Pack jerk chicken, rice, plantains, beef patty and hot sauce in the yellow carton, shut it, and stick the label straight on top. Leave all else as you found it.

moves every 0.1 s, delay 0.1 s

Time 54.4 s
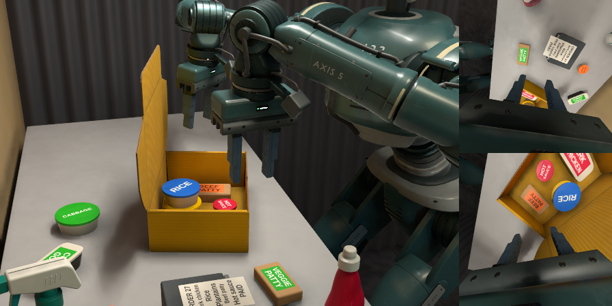C524 R485605525490599506445499416059e480561595 L510590432498600505407500463040e576562401

hold
R500500500500500500497
hold
R500500500500500500497
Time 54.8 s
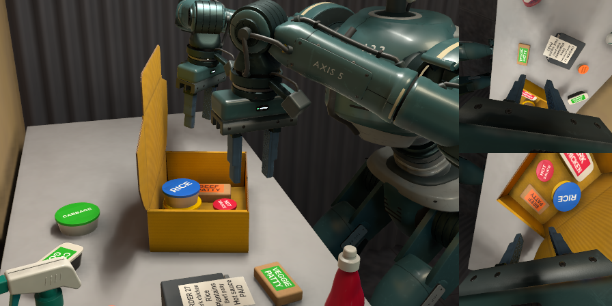C524 R485605525490599506445499416053e480561595 L510590432498600505407500463040e576562401

hold
R500500500500500500497
hold
R500500500500500500497
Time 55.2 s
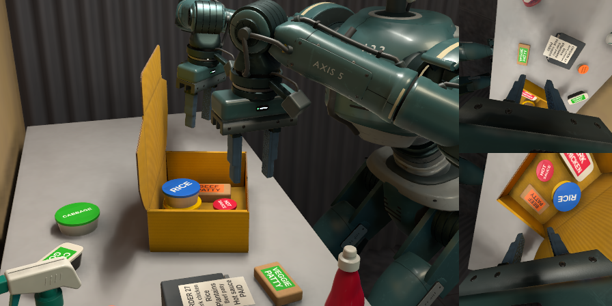C524 R485605525490599506445499416047e480561595 L510590432498600505407500463040e576562401

hold
R500500500500500500497
B499502496
B498508488
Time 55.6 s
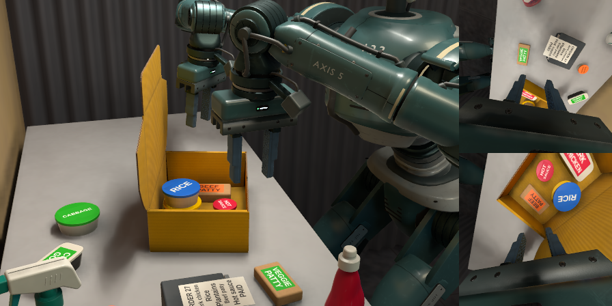C524 R485605525490599506445499416041e481561595 L510590432498600505407500463040e576562401

B497515476
B496521465
B495527456
L500500500 B494532448
